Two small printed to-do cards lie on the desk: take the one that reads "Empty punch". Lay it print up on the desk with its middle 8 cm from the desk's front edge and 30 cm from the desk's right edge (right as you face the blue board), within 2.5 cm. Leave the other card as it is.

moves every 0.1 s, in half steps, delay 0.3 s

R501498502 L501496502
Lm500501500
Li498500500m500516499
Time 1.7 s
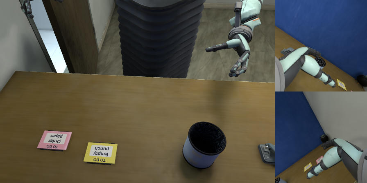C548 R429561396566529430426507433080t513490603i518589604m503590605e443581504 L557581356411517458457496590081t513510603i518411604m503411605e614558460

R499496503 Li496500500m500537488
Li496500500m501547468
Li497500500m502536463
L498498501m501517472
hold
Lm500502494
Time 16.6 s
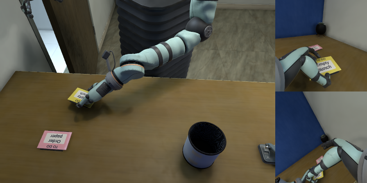C548 R429561396566529430426508433080t513490603i518589604m503590605e443581504 L452621357429564529538500592037t513495596i513427596m505463554e554587406

L483488537499500496500
L473490558498500494500e483508531
L466498573497502492500e488506521
L470514565496502495500e491502510
L478528548497502497500e493500498
L488532525499502496500e495496487
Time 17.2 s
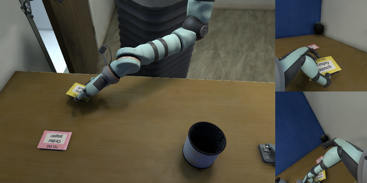C548 R429561396566529430426508433080t513490603i518589604m503590605e443581504 L449620364431566529538500592037t513495596i513427596m506463553e551588412

L495530510e498496482
L501520504e500496483
L503510501e502496487
L501502502e499496492
Le499498496
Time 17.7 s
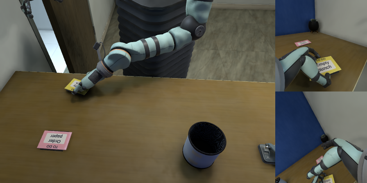C548 R429561396566529430426508433080t513490603i518589604m503590605e443581504 L443628375434569529540500592037t513495596i513427596m506463553e550588411

hold
hold
L503496501t500492499i500508499
Lt500499500i500501500
L504494501t500501501i500499501
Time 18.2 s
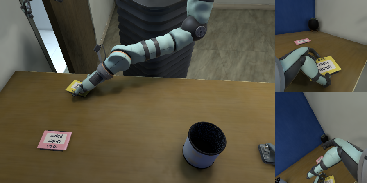C548 R429561397566529430426508433080t513490603i518589604m503590605e443581504 L443629375434569529540500592037t513495596i513427596m506463553e550588410

L506492498t500501502i500498503
L506490498t500503504i500497504
L506486500t500506507i500493508m500501504
L507480502t500512506i500488505m500500505
L508472504t500512503i500489502m500500505
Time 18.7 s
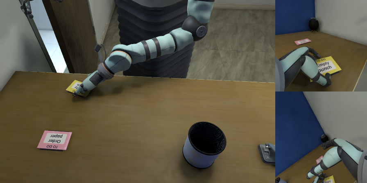C548 R429561396566529430426508433080t513490603i518589604m503590605e443581504 L444629375434569529540500592039t513496597i513426597m506463553e551588409

L513458506m500500505
L520446508m500500504
L534434512m500500503
L546428516
L548436515e545498501
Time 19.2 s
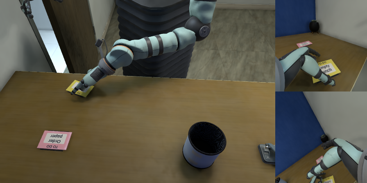C548 R429561396566529430426508433080t513490603i518589604m503590605e443581504 L446623375434569529540500592059t513509604i513412604m506463559e554588410

L541452513e538496500
L529470509e525496500
L516482505e515496501
L510490503e508498499
Le504500499
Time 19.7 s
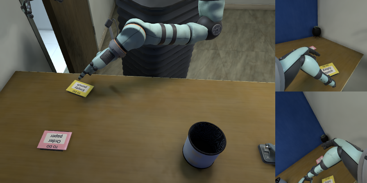C548 R429561397566529430426508433080t513490603i518589604m503590605e443581504 L457607379434569528539500592060t513510603i513411604m505464562e565588412

hold
hold
hold
hold
hold
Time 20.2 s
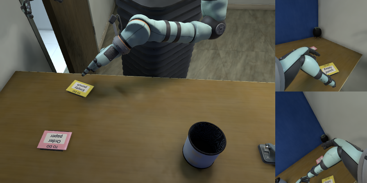C548 R429561396566529430426508433080t513490603i518589604m503590605e443581504 L459605379434569529540500592060t513510603i513411604m505464562e567588412

hold
hold
hold
hold
hold
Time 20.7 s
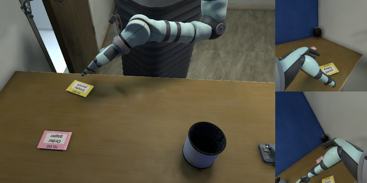C548 R429561396566529430426508433080t513490603i518589604m503590605e443581504 L459604379434569529540500592060t513510603i513411604m505464562e567588412

hold
hold
hold
hold
hold
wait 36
done
